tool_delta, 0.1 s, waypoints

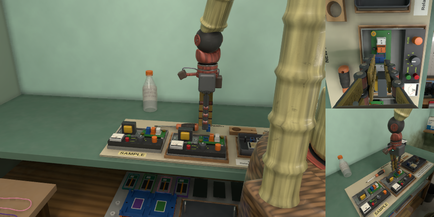R 140 403 876, 1 100 0, -14 0 -99, 16. Base. Camera 1375, 0 37 93, 100 1 0

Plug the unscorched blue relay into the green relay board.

R493504516500499503484 B501500500
